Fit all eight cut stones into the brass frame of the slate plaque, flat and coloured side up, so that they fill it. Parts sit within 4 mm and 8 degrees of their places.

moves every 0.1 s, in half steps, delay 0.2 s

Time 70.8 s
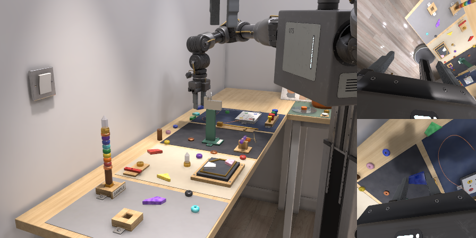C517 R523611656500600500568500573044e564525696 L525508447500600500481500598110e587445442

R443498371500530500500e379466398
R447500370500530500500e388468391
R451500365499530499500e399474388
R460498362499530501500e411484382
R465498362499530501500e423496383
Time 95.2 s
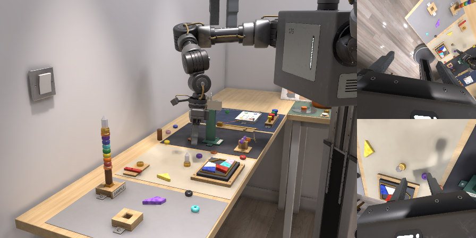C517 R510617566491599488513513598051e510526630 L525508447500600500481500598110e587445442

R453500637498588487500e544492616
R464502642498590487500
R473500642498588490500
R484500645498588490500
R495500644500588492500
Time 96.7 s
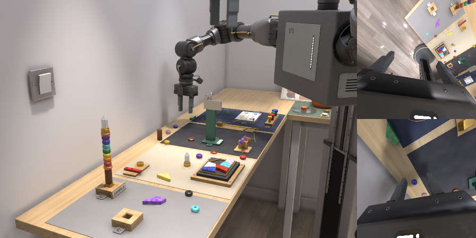C517 R510617665498600497572500430051e558525693 L525508447500600500481500598110e587445442

R535532585504564498500
R521530553503544500500
R511518527501522499500
hold
R499500499
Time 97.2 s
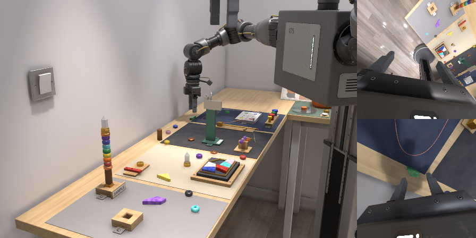C517 R518623687500600500524500403051e571526699 L525508447500600500481500598110e587445442

hold
hold
hold
R500514503
R500528503500498500500
R500538503
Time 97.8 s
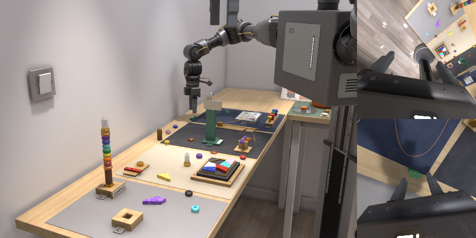C517 R518623687500600500523500403051e571526699 L525508447500600500481500598110e587445442

R500538503
R501530501
R501520501
hold
hold
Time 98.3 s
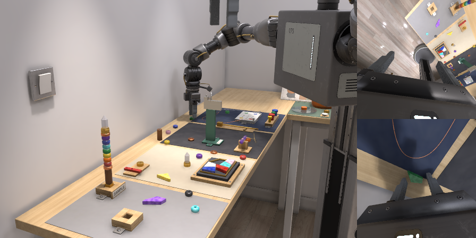C517 R518631688501600500524500403051e568528697 L525508447500600500481500598110e587445442

hold
R500500500500500500480
hold
hold
hold
hold
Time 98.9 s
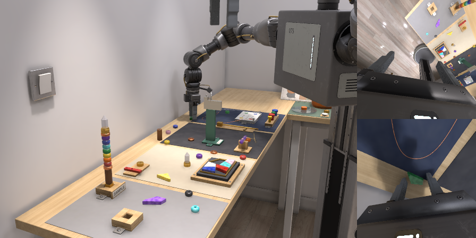C517 R518632688500600500524500403046e568528697 L525508447500600500481500598110e587445442

R499500499500500500495
hold
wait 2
R501488499
R500472497
R497444483500496500500
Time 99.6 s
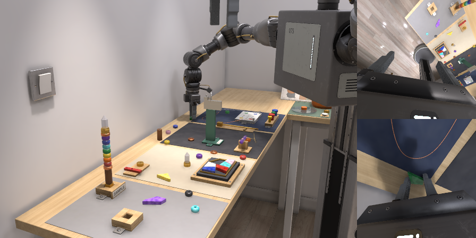C517 R518632688500600500524500403034e568528697 L525508447500600500481500598110e587445442

R492422465499490501500
R484414430499482501500
R476420400499476501500e470482491
R468444376499472501500e440486479
R464466367499472501500e423490465
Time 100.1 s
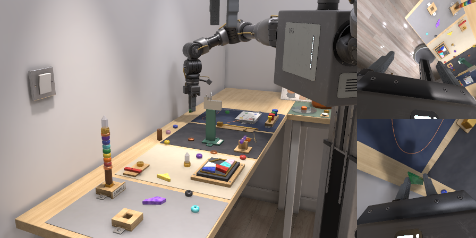C517 R517619682499600499530500405034e570525698 L525508447500600500481500598110e587445442

R465486362497472500500e411496457
R465496362497472500500
R468500362499472501500
R470500361497472503500e402490429
R472500361497472503500e406486422
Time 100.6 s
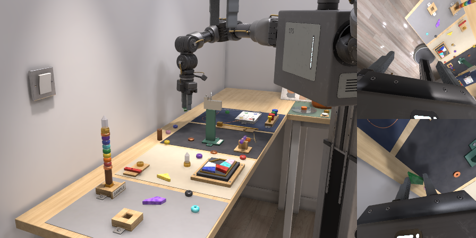C517 R509611651498600498551499414034e552523690 L525508447500600500481500598110e587445442

R475498361497472503500e410488415
R481500358499472501500e410484400
R485498359499472501500e417484393
R491500362499472501500e425486390
R498500360499470504500
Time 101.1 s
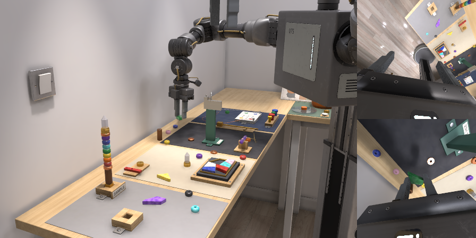C517 R502611617497600497570499428034e529521670 L525508447500600500481500598110e587445442

R503498360499470504500
R512500360499472504500
R520500359497472503500e459502378
R529498365497472503500e468498376
R539498366499472504500 Le501498501
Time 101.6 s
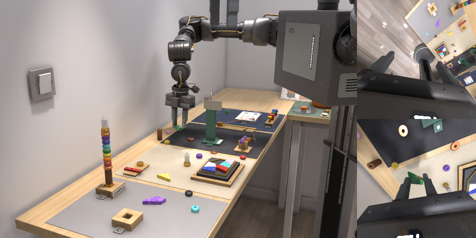C517 R501611583496600495585501447034e513520642 L525508447500600500481500598110e587445441

R549498367500472503500
R559500371500472503500
R565498377499472504500e502496370
R576506382499472504500e511484367
R581514389499474504500e519492369
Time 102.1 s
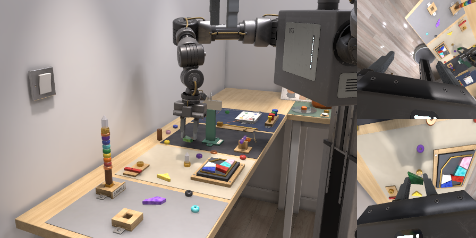C517 R512611547495600494596503471034e508520604 L525508447500600500481500598110e588445442

R582534399499480501500e524518379
R580552413500486500500e530542393
R562552438e528546419
R540540461e520538450
R519522483e509520479
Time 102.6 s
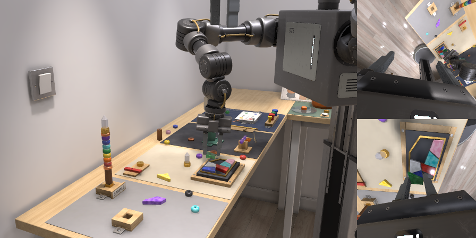C517 R529617524494600492599505487034e512523580 L525508447500600500481500598110e588445442

R507508496e503508494
Re500500500
hold
hold
R500504500503500494500
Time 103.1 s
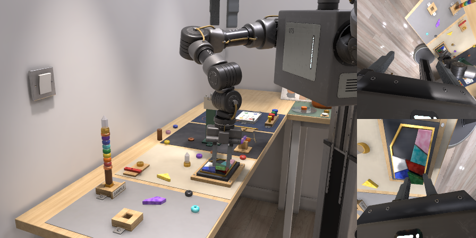C517 R535622519494599492599505488034e515528573 L525508447500600500481500598110e588445442

R500508500505500489500
R500512500
R499512501
R500512500
R500508500
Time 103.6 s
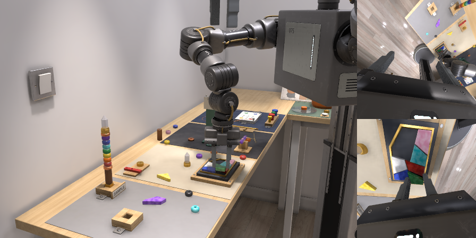C517 R535623519499600495599501488034e515529573 L525508447500600500481500598110e588445442

hold
R500502500500500500510
R500502500500500500505
hold
hold
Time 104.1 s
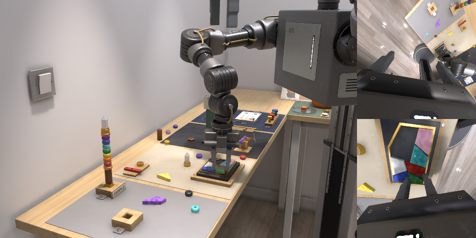C517 R535625519499600495599501488034e515530573 L525508447500600500481500598110e588445442

hold
hold
hold
hold
hold
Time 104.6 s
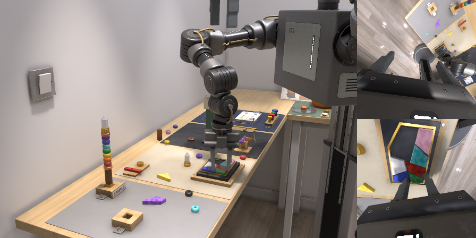C517 R535625519499600495599501488039e515530573 L525508447500600500481500598110e588445442

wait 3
R500488500 L496512504500514500500e501500501
R500474503 L489530512500532500460e499500501
R495456514 L478558520500560500460e487510493
R485450533503500500540 L467584529500582500460e468526484
R471460563503500500540 L459606538500596500460e447546472
R460476592503500500540 L453616541500602500460e433562469
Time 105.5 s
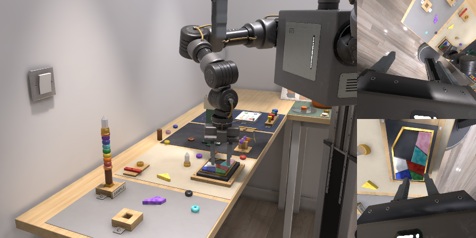C517 R534620520499600495599501488039e514527574 L522515450500600500509500600098e587445442

R449486617503500497538 L452622542501604501470e426568476
R447490629 L450620544501604501500e425572486
R445490633504500498500 L453618544501604501500e422578492
R447490634 L454620542500604500500e419584498
R445490630 L454620539500604500500e424582510
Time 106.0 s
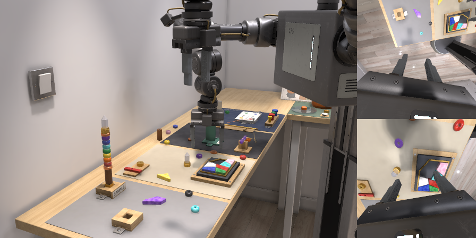C517 R524614545500600497599500488090e508520596 L511544459500600500581500558046e571459437

R445490630504500498500 L454622539501604501500e425586517
R448492624 L453620541500604503500e433584524
R455490612 L453620541500604503500e434588531
R467494584503500500500 L453620541500604503500e436590541
R479496554 L453622541500604500500e442592547
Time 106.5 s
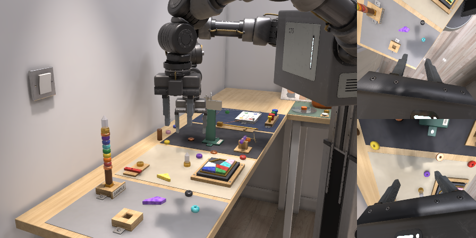C517 R511612576500600499599500488091e510516628 L499573469501600500597499475046e552479440

R488498524 L452622539501604501500e446598551
L453624538501604501500e452606554
L454624537500602503500e459604560
L460624534500596503500e468608563
L470606526499576501500e477600553
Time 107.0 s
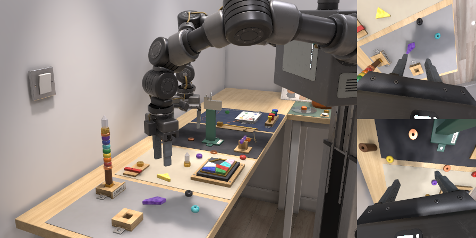C517 R507611586500600500599500489091e513515640 L488603479501600501543500410046e538503451

Re500498497 L482578516499552501500
L489540506500526503500
hold
hold
L501498499500500500500
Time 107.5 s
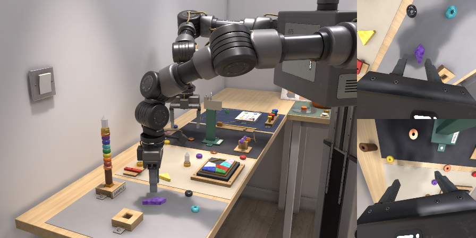C517 R507611586500600500599500488091e513514639 L483623484500600500496500400046e533522463

hold
hold
L498514496499500501500e501518499
L500528492e503532497
L501540490e503540500
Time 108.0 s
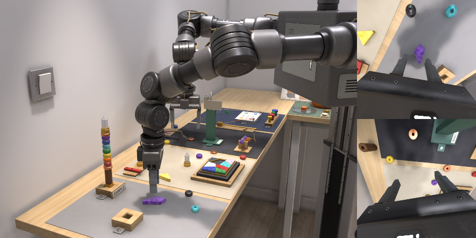C517 R507611586500600500599500488091e513514639 L483623484500600500496500400046e533523463

L498540493
L500532497
L500522500
hold
hold
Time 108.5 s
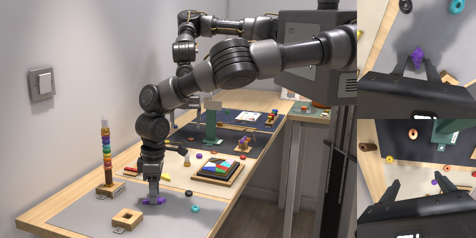C517 R507611586500600500599500488091e513514639 L483631482500600500496500400046e533530464

hold
L500500500500502500480
hold
L500500500500500500500
hold
hold
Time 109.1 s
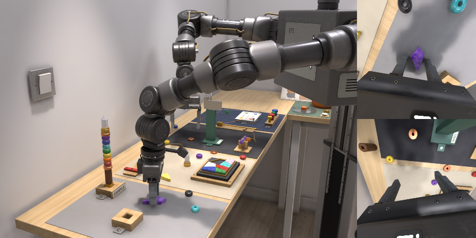C517 R507611586500600500599500488091e513514639 L482632483500600500495500400039e533531464

hold
hold
L501500501500500500495
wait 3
L501488499
L503472500
L510446512
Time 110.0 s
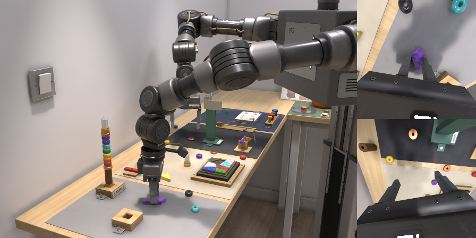C517 R507611586500600500599500488091e513514639 L483632483500600500495500400029e534531464

L523430528
L544432550500498500500
L564448569
L577472587501496499500
L582488594
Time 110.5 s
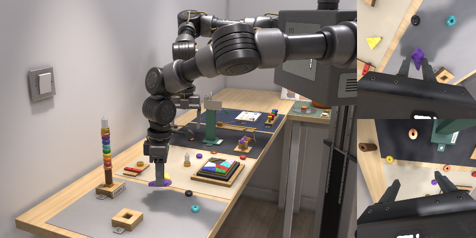C517 R507611586500600500599500488091e513514639 L488619489499600500496500400029e534522459

L585500597
L585502597499498499500
L586500598499496499500e489504550
L585500600500496500500e489504558
L586500598e489506564
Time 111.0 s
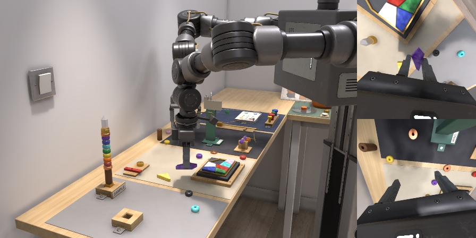C517 R507611586500600500599500488091e513514639 L508617512499600500498500400029e533520462

L584502594500498500500
L580510590501496499500
L571520582
L553524561
L536526540
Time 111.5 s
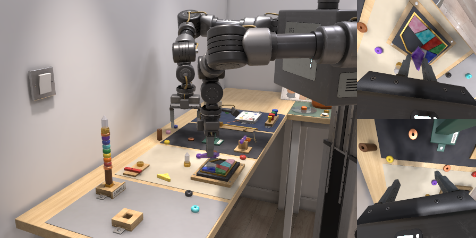C517 R507611586500600500599500488091e513514639 L529618534499600500501500400029e532522478

L516518518
hold
hold
hold
hold
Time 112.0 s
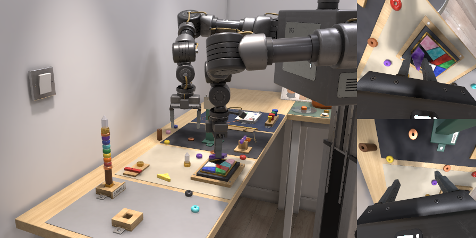C517 R507611586500600500599500488091e513514639 L535622542500600500502500400029e532527487

L501504499
L504510496
L504516496
L501516499
L500514500
L500510500
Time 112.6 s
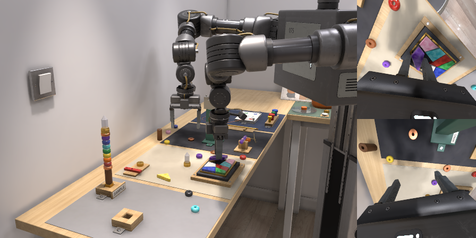C517 R507611586500600500599500488091e513514639 L535624541500600500502500400029e532529487

hold
L499502499500500500510
L500500500500500500506
hold
hold
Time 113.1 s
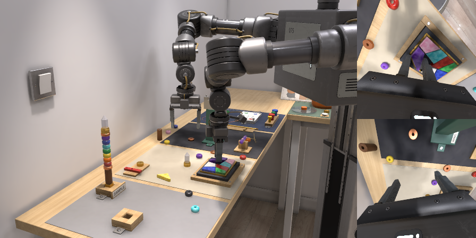C517 R507611586500600500599500488091e513514639 L535626541500600500502500400029e532530487

hold
hold
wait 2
L501490499
L497476497
L487458493500498500500
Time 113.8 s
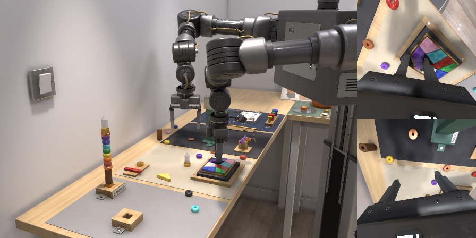C517 R507611586500600500599500488091e513514639 L535626541500600500502500400035e532530487

L473452485500496500523
L450462469500492500500
L427480450500488500500
L406492436500486500500
L399498429500486500500e500484456
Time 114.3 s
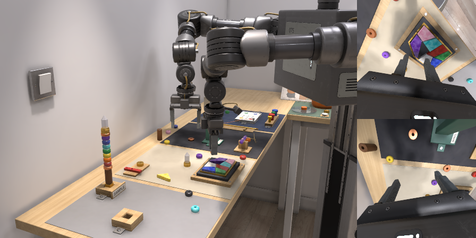C517 R507611586500600500599500488091e513514639 L528617537499600500505500400048e532524483

L395498433500486500500
L392500442500486500500
L393512459500488500500
L400526474499488501500
L423532488499490501500
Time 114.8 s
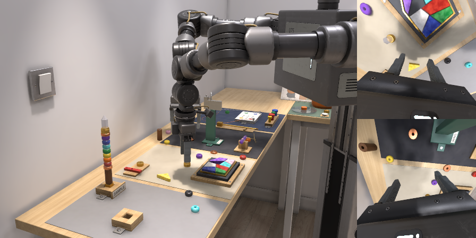C517 R507611586500600500599500488091e513514639 L503617522500600500517500401058e532521475

L449530498
L476520502
L493508502500498503500
hold
hold
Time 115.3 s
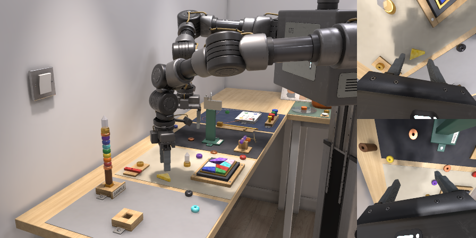C517 R507611586500600500599500488091e513514639 L489623520500600500522500402058e532527484

hold
L501514499
L503528494500498500500
L503540494
L501540496
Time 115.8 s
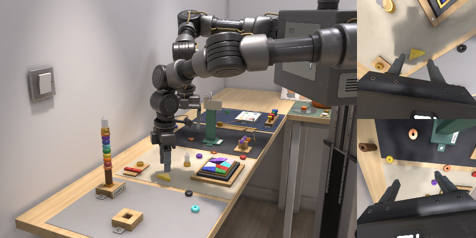C517 R507611586500600500599500488091e513514639 L489624520499600500523500403058e532528483

L500532500
L500522500
hold
L503504500
hold
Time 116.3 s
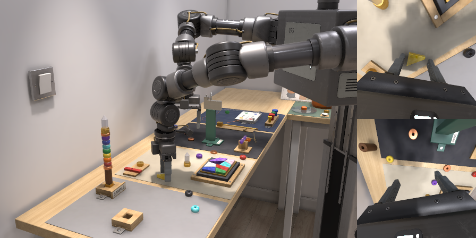C517 R507611586500600500599500488091e513514639 L489632519499600500524500403058e532534485

L500500500500500500480
hold
hold
hold
hold
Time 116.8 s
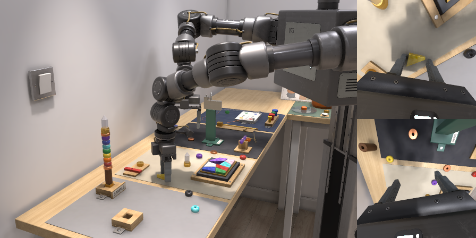C517 R507611586500600500599500488091e513514639 L490632519499600500524500403046e532534485

hold
L501500499500500500495
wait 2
L500500500
hold
L500498500
L500488500
L501472501500502500500
L509448503500516500500
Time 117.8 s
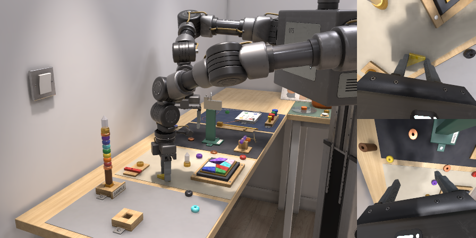C517 R507611586500600500599500488091e513514639 L490632519499600500524500403042e532534485

L517430505500536500500
L531430511500566500500
L544446517500588497500
L554472521500602497500e501444496
L559488523499606499500
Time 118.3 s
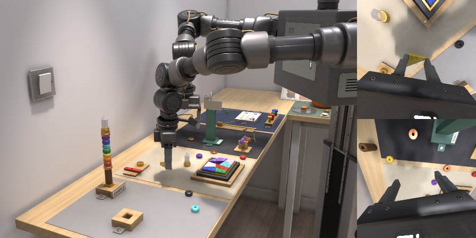C517 R507611586500600500599500488091e513514639 L493620520499600500501500400042e531523480

L561500522500608500500
L561500522500608500500
L560500521501606499500
L560500524500606497500
L560500524499608499500e503476520
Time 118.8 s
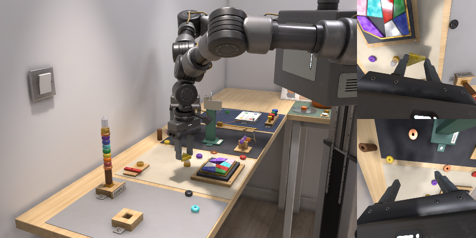C517 R507611586500600500599500488091e513514639 L508617526499600500418499443042e532511481

L560500524500608500500e502488518
L561500522500606500500e502492513
L559502523501598499500e500502511
L557510521501578499500e499512513
L550520520500554500500e496528507
